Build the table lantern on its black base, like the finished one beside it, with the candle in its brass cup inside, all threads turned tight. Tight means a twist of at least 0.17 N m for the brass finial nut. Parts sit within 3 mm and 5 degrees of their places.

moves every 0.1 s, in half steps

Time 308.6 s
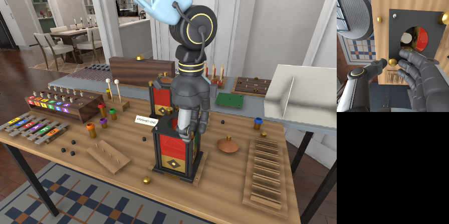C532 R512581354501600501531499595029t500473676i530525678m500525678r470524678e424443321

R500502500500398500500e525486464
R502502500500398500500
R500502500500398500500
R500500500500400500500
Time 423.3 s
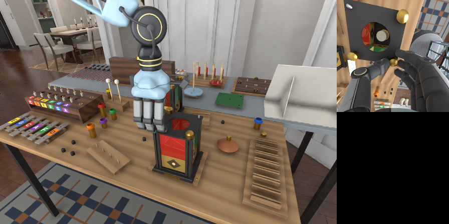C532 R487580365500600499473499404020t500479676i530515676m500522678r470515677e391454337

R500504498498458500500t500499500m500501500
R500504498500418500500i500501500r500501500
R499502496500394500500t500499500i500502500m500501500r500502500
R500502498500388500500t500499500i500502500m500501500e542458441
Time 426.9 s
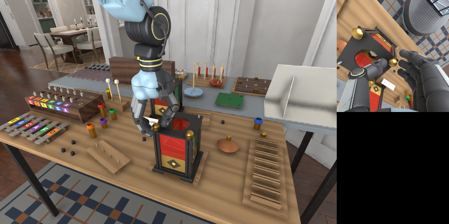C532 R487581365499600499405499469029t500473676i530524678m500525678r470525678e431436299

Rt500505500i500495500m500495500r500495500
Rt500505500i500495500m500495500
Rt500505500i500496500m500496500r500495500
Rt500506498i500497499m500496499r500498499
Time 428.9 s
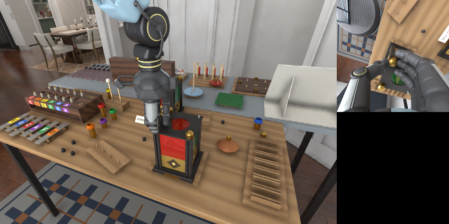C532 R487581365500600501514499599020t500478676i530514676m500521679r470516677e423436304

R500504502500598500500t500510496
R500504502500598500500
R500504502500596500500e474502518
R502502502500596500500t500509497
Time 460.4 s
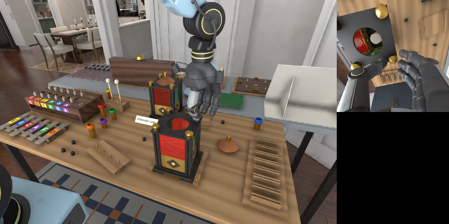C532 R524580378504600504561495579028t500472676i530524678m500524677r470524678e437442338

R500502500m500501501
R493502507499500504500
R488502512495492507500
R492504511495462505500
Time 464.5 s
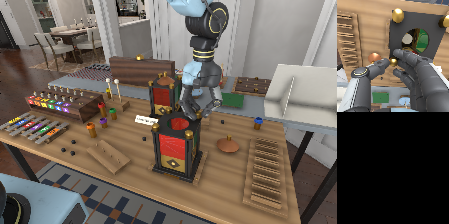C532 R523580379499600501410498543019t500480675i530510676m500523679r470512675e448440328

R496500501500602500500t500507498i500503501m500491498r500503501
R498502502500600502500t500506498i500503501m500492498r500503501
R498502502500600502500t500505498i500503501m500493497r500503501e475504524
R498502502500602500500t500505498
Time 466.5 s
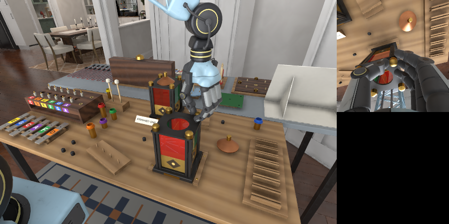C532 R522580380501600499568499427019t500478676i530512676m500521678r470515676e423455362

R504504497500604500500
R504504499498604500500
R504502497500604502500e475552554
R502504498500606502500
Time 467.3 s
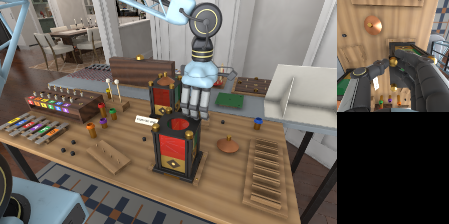C532 R522580380499600499454499411019t500479676i530513677m500521679r470515677e414472380

R502502498500500500500
Ri500501500m500492497r500501500
Rt500504499m500495498
R500502498t500501500i500499500m500499500r500499500
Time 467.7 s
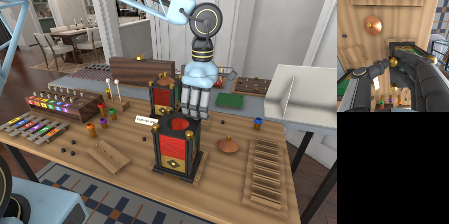C532 R523580380499600499454499411020t500478676i530514677m500522679r470516677e414472380

R500500498500486500500t500499500i500501500m500501500r500501500
R500500498500450500500
R500502498500416500500t500499500i500502500m500501500r500502500e515456462
R500502498500398500500t500499500i500502500m500501500r500502500
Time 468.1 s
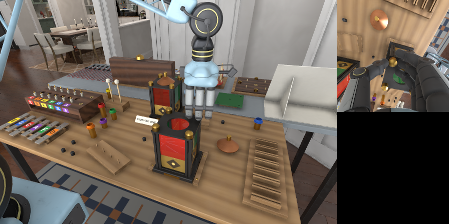C532 R523580380500600499491499400024t500476676i530515677m500523679r470517677e416468376

R500502500500394500500t500496499i500504500m500504500r500504500
R500502500502394498500t500495499i500508500m500503499r500506500e522448442
R500502500502394498500i500508501m500501500r500506501
R498502500500394498500t500499500i500506501
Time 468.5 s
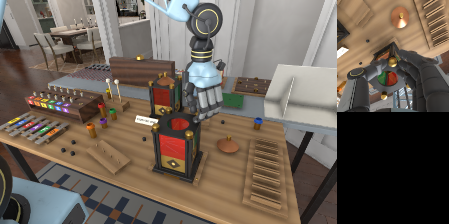C532 R523580380501600499561499421031t500472675i530522678m500526679r470523678e421458365

R500500500500394500500m500499500r500503501
R502500500500394500500i500502500
R500502500502394500500e529464445
R498502500502394500500i500501500
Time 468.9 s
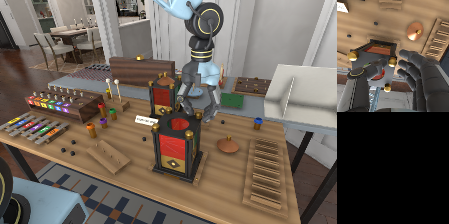C532 R523580380501600500596499473029t500472675i530525678m500525678r470525678e427450354

R500502500500396498500
R502500500500396498500
R500502500500398500500
R500502498500398500500
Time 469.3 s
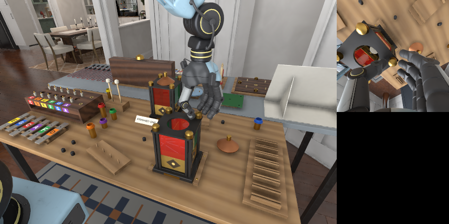C532 R522580380501600501590499544029t500472675i530525678m500525678r470525678e434445345

R500502500502398500500e523484462
R500500500502400500500
R500500500500400500500
R500502500500402500500
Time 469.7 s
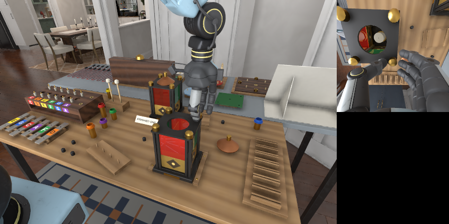C532 R523580380500600502532498595029t500472675i530525678m500525678r470525678e439442338

R500504500500402500500
R500502500502402500500
R502502500500402498500
R500502500500404498500
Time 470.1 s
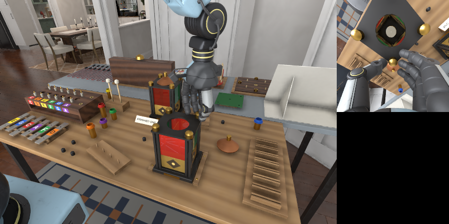C532 R523580380500600501466499594029t500472675i530525678m500525678r470525678e444441333

R498502500500404500500e514496482
R500500498500402500500
R502502500500402500500
R500502502500402500500
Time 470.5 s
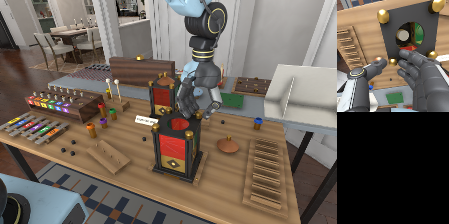C532 R523580380499600501415498552029t500472675i530525678m500525678r470525678e447440329

R500502500500402500500
R500502500502402500500
R500502498502414500500
R500504500500448500500
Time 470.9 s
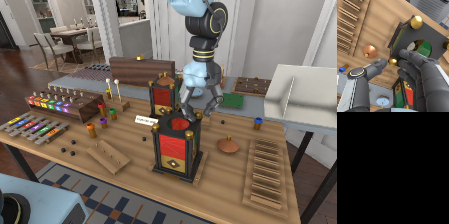C532 R523580379498600500400498492029t500472675i530525678m500525678r470525678e451440325

hold
R498502502500498500500
hold
Rm500498500r500499500
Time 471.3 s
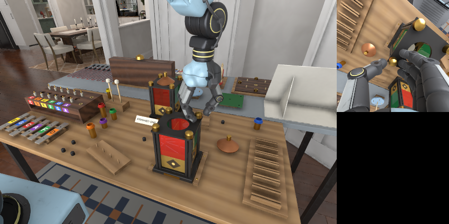C532 R523580380498600500401498488029t500472675i530525678m500525678r470525678e451440325

Rt500503501i500496501m500495500r500495500
Rt500504500i500496500m500494500
Rt500505500i500495500m500495500r500495500
Rt500505500i500496500m500499500
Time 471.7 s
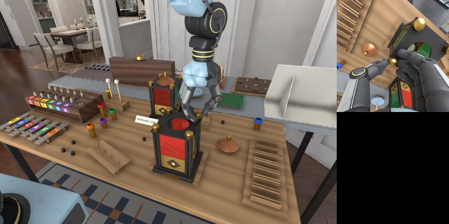C532 R522580380498600500401498489022t500476676i530521678m500522679r470520678e451440325

Rt500504498i500498499m500496498r500498499
Rt500512495i500494498m500491497r500494498
Rt500520491i500490496m500486495r500490496
Rm500486495
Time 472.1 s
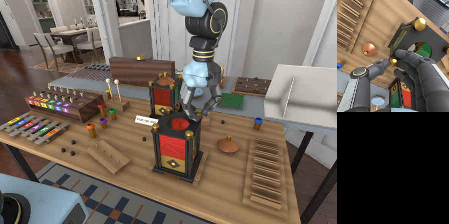C532 R523580380498600500401498489019t500480674i530513675m500522679r470512675e451440325

R498502498500510500500t500518493i500494498m500484495r500494498
R496502499500524500500t500516494i500498500
R496502499500550500500t500514495e483498508
R496502499500576502500t500513495i500501501m500484495r500501501
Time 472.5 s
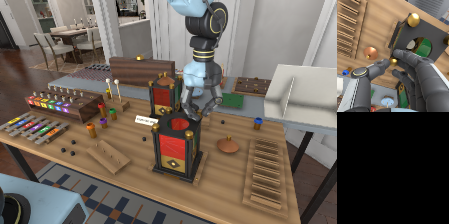C532 R523580380499600501401499512018t500480675i530509675m500522679r470508674e450440326

R496502499500594502500t500511496i500502501m500487496r500502501
R496502499498600502500t500509497i500503501m500489497r500503502
R496502499498602500500t500507498i500503501r500504502
R496504501498602500500t500506498i500503501m500490497
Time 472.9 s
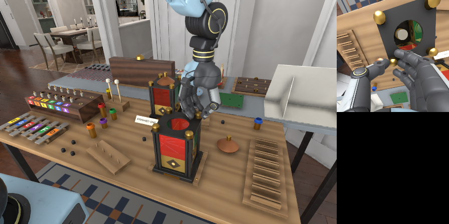C532 R523580379499600501424498565019t500479675i530512676m500522679r470511676e447440329

R496504501500602500500t500506498i500503501m500491497r500503500e475502522
R498504500500600502500t500505498m500490497r500502500
R498502500500600502500
R498504500500602502500t500506498
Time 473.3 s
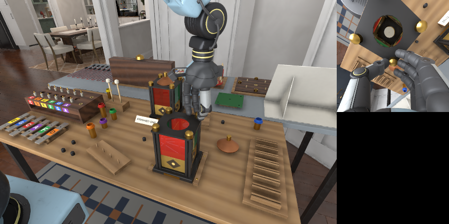C532 R523580379499600502483498599020t500479675i530514677m500522679r470514676e443441333

R498504500500602500500t500508498i500499500m500489497r500499500
R498504502500600500500t500509497e472508528
R498504502500600500500
R498504502500600500500m500488496r500499500
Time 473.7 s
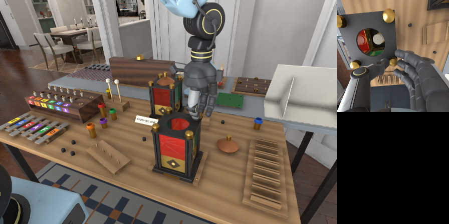C532 R522580379501600502558498582019t500479675i530514677m500522679r470513676e438443339

R500504500500600500500t500508498m500489497
R500504502500600502500t500507498m500490497e471514538
R500504502500602502500t500506498i500501500r500501500
R500504502498604500500m500491497
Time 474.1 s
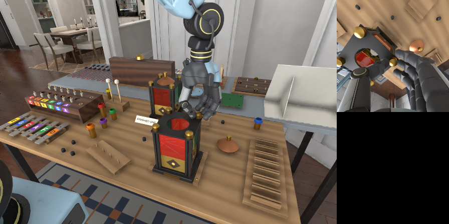C532 R522580379501600501597499525019t500479675i530514677m500522679r470513676e432445346

R502504500498604500500t500505498
R502506500500604500500m500490497e467528549
R502504500500604500500t500506498
R502504500500604500500t500508498m500490497
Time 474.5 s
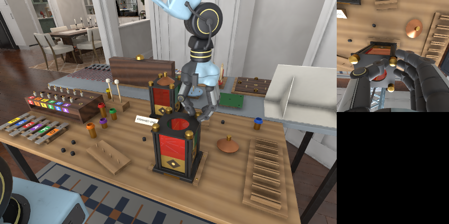C532 R522580379501600500589499455019t500478675i530514677m500521679r470513676e426450355

R502504500500604500500t500510497i500499500r500499500
R502504500500604500500m500489497e470542557
R502506500498604502500t500509497
R502506500498604502500m500490497
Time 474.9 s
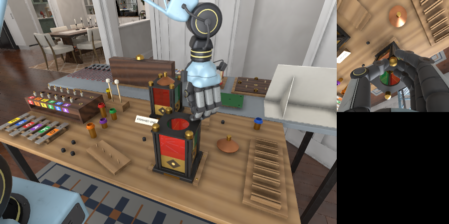C532 R522580380500600499537499407019t500478675i530514677m500521679r470513676e420458366

R504504497498604500500t500507498i500501500m500491497r500501500
R504504497500604500500t500506498e473554554
R502506498500604500500
R502506498500588500500t500506498
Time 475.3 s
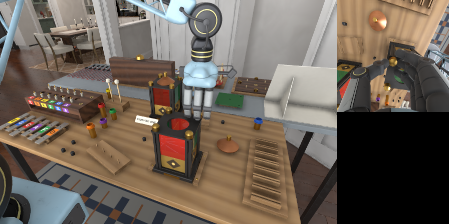C532 R522580380500600500476500403019t500478676i530514677m500521679r470513676e415469377

R502504498498552500500
Rt500507498
Rm500490497
hold
Rt500506498m500492497
Rt500503499m500497499
R502502498500496500500t500499500m500501500
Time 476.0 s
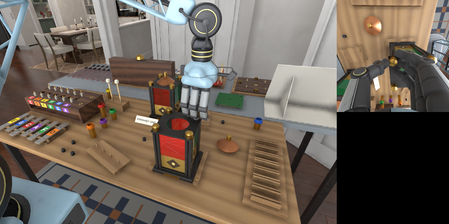C532 R522580380500600499454499411020t500478676i530515677m500521679r470514676e414472380

R502502498500468500500i500501500r500501500
R500502498500430500500t500499500i500502500r500502500e513462466
R500502498500404500500t500499500m500501500
R500502498500396500500t500498500i500503500m500502500r500503500
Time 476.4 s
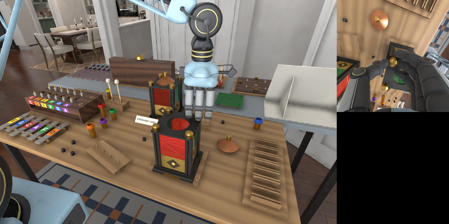C532 R522580380500600499491499400023t500476676i530516677m500523679r470515676e416466374

R500502498500394500500t500495500i500504500m500504500r500504500e522448444
R500500500500394498500i500504500r500504500
R500502500500394498500
R500500500502394500500t500500499i500504501m500501499r500505501
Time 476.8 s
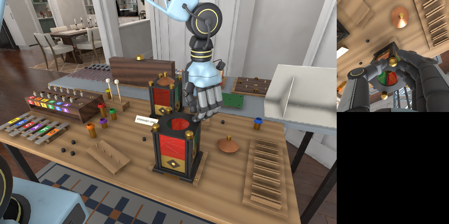C532 R522580380501600499561498420031t500472676i530520677m500526679r470519676e421456363

R500502500502394500500t500501500i500504501m500499499r500505501e530458443
R500500500502394500500
R498502500500394498500i500502501r500503501
R500502500500394498500
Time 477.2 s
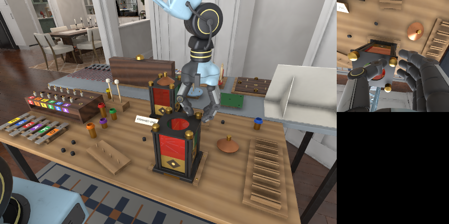C532 R522580380501600500598499482030t500473676i530524678m500526678r470524678e428449353

R500502498500396500500i500501500
R500502500500396500500e528478456
R500500500500398500500
R500502500502398500500
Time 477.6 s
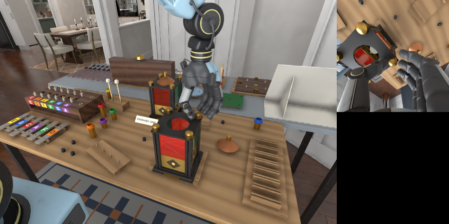C532 R522580379501600501590499544030t500473676i530524678m500526678r470525678e434444344

R500502500502400500500
R502502498500400500500
R500502500500402498500e518490473
R500502500500402498500
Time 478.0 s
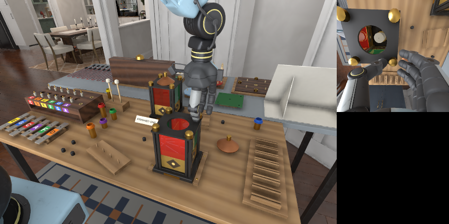C532 R522580379500600501541499591030t500473676i530525678m500526678r470525678e439442337

R500502500500402500500
R500502498500402500500
R500502500500402500500
R500502500500402500500
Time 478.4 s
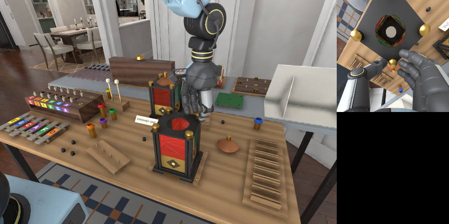C532 R522581379500600501466498594030t500473676i530525678m500526678r470525678e444441332

R500500500500402500500
R500502500502404500500e512496482
R500502500502404500500
R500502500500402500500
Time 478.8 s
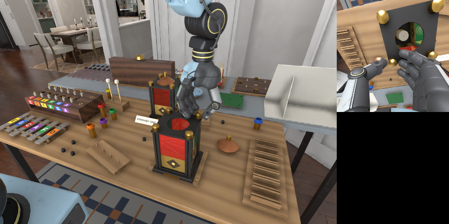C532 R522580379499600501415498552030t500473676i530525678m500526678r470525678e447440329

R502502500500402500500
R500502500500404500500
R498504500500430500500
R500502500500466500500
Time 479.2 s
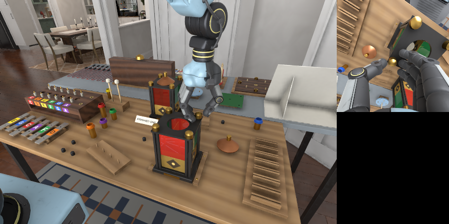C532 R522580379498600500400498492030t500473676i530525678m500526678r470525678e451440325

R500502500
hold
hold
Rt500502500i500498500m500497499r500498500
Rt500505500i500496500m500494499r500495500
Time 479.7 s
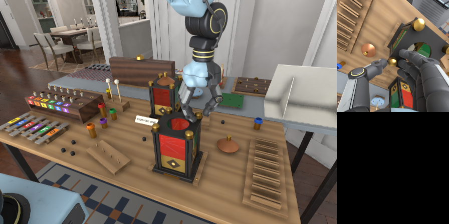C532 R522580380498600500401498489029t500473676i530524678m500525678r470524678e451440325

Ri500496500m500495500
Rt500505500i500496500m500496500r500495500
Rt500506498i500498499m500498499r500497499
Rt500516493i500493497m500492497r500493497
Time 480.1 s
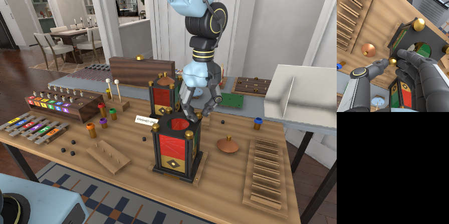C532 R523580380498600500401498489021t500477676i530519677m500522678r470518677e451440325

R500502500500502500500t500525488i500489496m500487495r500489495
R498502500500514500500t500523489
R496502501500534500500t500521491i500494498m500484495r500494498
R494504501500564500500t500518493m500482494
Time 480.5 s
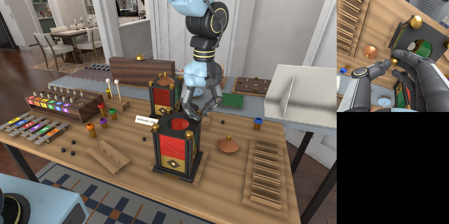C532 R523580379498600500400498499017t500483673i530510674m500523678r470509673e450440326

R494506501500588500500t500515495r500499501
R494506501500600502500t500513495i500500501r500500501
R494506503500602502500t500511496i500501501m500483494r500502501e477504521
R495506505500600502500t500510497i500503502m500485495
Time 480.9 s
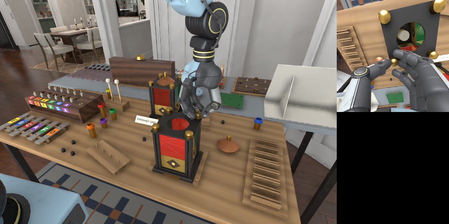C532 R523580379499600502425498566017t500483674i530509674m500523678r470509674e447440328

R495506505500600502500t500507498i500503501m500488496r500503501
R497508505500600502500t500505499i500504502m500488496r500504502
R497508505500602502500t500502499i500505501m500491497r500505502
R497508505500602502500t500499501i500506502m500493498r500506502
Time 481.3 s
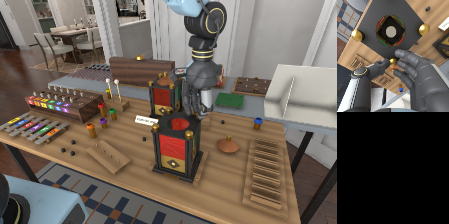C532 R523580379500600502475498597017t500481675i530513676m500522678r470512676e443441332

R499508504500602502500e476508530
R500508502500600502500e475508534
R500508502500600500500
R500508500500602500500
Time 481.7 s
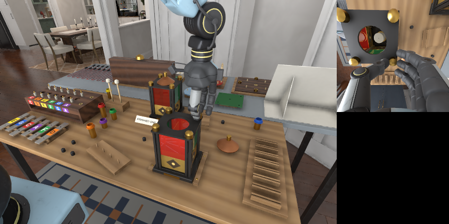C532 R522580379501600502550498587019t500479676i530518677m500521678r470516677e438442338

R500508500500602500500t500503499m500495499
R500508502500602502500
R500508500500602502500e469518541
R502508500498604500500
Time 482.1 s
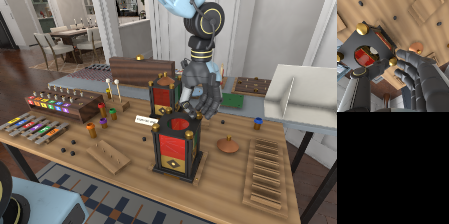C532 R522580379501600501594499534019t500478675i530518677m500521678r470516677e434445344

R500508502498606500500t500505499i500499500m500494498r500499500
R500508502500606500500t500506499
R502508500500604500500t500507498i500498499m500493498
R502508500498604500500r500498500e467534555
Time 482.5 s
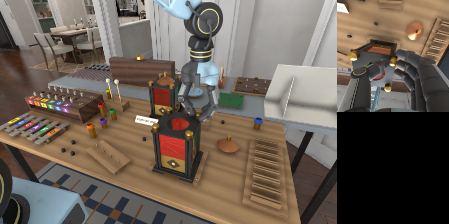C532 R522580379501600500593499464019t500479676i530516677m500521678r470516677e427449353

R500508502498606500500t500508497i500498499r500498499e464540560
R500508502500606500500t500509497m500492497e466542559
R502508500500606500500e470544557
R504508499500606500500t500510497i500498500m500490497r500499500e472548557
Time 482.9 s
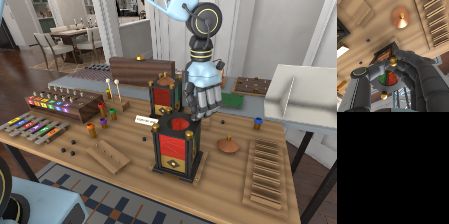C532 R522580380501600500554499416018t500479675i530515676m500521678r470514676e421457365

R502508500498604500500e472550557
R502508500498604500500t500511496m500489497r500498499e474552556
R502508498498606502500e478554556
R502508498500604502500e481556551
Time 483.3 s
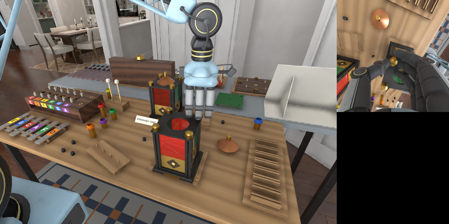C532 R522580380499600499476499403018t500480675i530514676m500521678r470512675e416467376

R502508498500574500500t500510497
hold
Rt500509497r500500501
hold
Rm500489497
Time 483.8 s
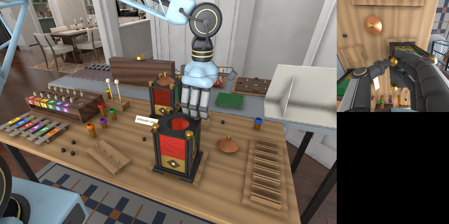C532 R523580380500600499455499411018t500480675i530513676m500522678r470512676e414472380

Rt500505498m500493498
R500506498t500501500m500499500
R500504498500486500500t500499500i500501500m500501500r500501499
R500504498500450500500
R500504498500416500500t500499500i500502500m500501500r500502500
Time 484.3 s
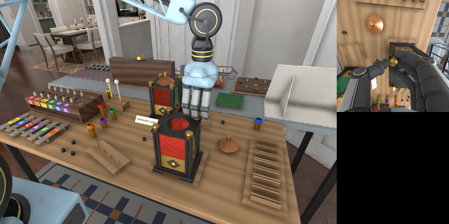C532 R523580380500600499460499408021t500479675i530514676m500523678r470512676e415470378

R498504498500400500500t500499500i500502500r500502500e519448451
R498502498500396500500t500497500i500505500m500504500r500505501
R498502500500394498500t500496499i500504500r500504500
R500502500500394498500m500501500r500503500
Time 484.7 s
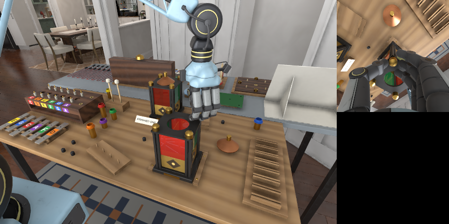C532 R522581380500600499537499407027t500475675i530518676m500526678r470517676e420460368

R500502500500394498500t500499500i500504501r500505501e526454444
R500502500500394500500t500499501i500505501m500498500r500506502
R500500500502394500500i500505501m500499500r500506502
R502500498502394500500e529466445
